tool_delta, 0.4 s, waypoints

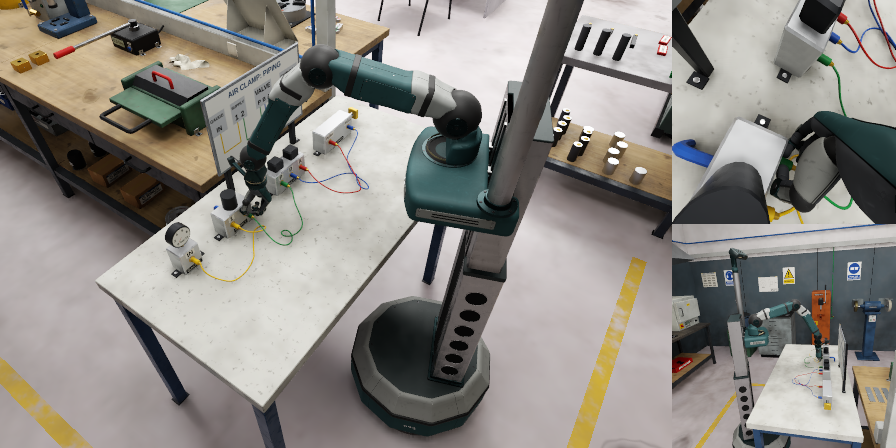R -280 1065 1048, -50 79 -36, 61 62 49, 4, tips 14 33 107, 19 59 108, 7 45 63. Base. Camera 1105, 0 72 69, 100 0 0

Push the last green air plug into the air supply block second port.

R466489430501500499514t502491501i498511499m500499510 B500500500
